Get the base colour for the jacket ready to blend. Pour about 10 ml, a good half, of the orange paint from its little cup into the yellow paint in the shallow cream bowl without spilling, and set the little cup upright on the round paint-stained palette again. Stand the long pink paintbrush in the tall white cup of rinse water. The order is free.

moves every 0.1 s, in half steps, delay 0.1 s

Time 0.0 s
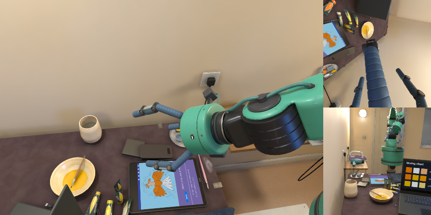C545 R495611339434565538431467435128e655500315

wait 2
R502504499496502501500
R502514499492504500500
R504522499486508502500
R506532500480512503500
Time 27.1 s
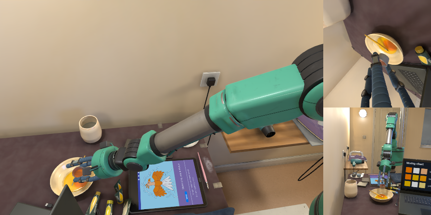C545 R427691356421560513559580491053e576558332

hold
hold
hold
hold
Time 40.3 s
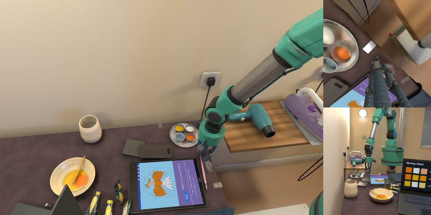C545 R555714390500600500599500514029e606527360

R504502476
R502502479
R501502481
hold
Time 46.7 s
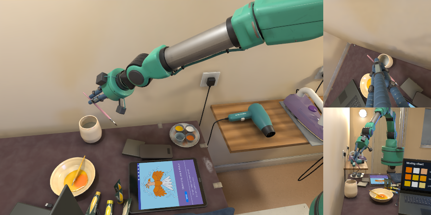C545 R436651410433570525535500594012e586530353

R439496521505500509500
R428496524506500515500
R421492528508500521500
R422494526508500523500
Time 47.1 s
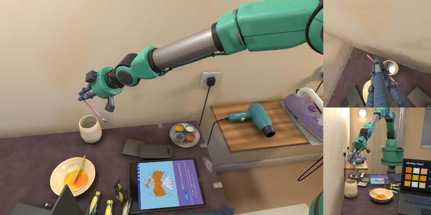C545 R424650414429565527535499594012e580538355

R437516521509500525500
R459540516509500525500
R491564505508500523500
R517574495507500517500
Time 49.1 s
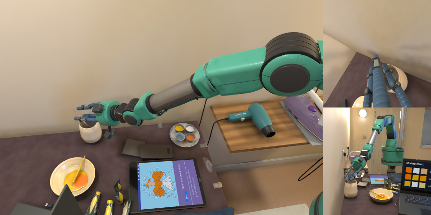C545 R417680416416543532535500594037e571566358

R517488493
R532476487499500496500
R545470483498500494540
R558452478498500492500
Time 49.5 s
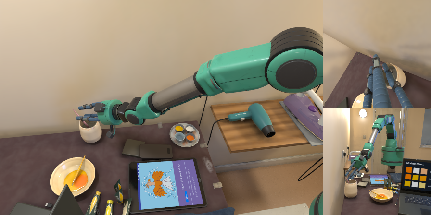C545 R421678415416545532535500594037e573561357

R566442476495500489540
R560442477495500489540
R549452482497500490540
R532472489498500494540
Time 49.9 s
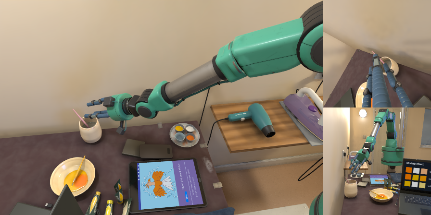C545 R434667410419550530535500594051e582544354

R521480492499500496540
R510490497499500498540
R502496499499500498540
R500500500500500500529
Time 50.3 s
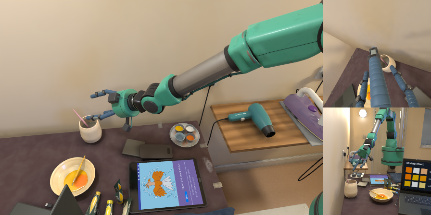C545 R439662408420553530535499594100e586538352

hold
hold
hold
R500498500
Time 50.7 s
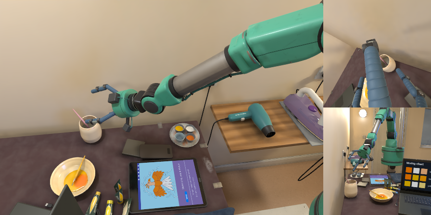C545 R439663408420553530535499594128e586538352

hold
hold
hold
hold
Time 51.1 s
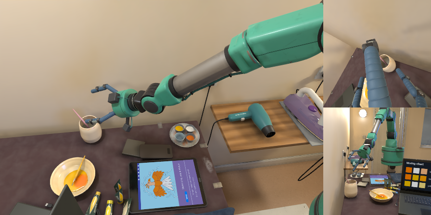C545 R439662408420553530535499594128e586538352

hold
hold
hold
hold
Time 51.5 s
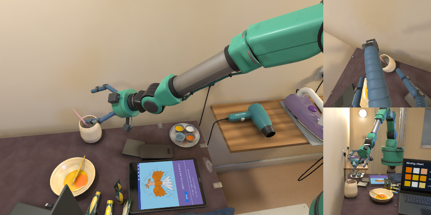C545 R439662408420553530535499594128e586538352

hold
hold
hold
hold
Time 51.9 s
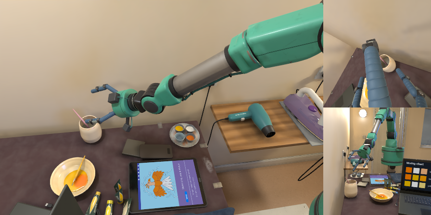C545 R439662408420553530535499594128e586538352

hold
hold
hold
hold
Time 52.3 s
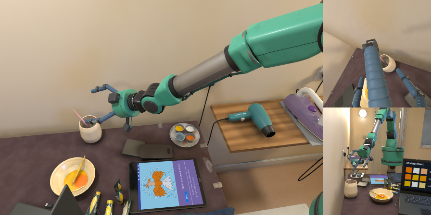C545 R439662408420553530535499594128e586538352

done
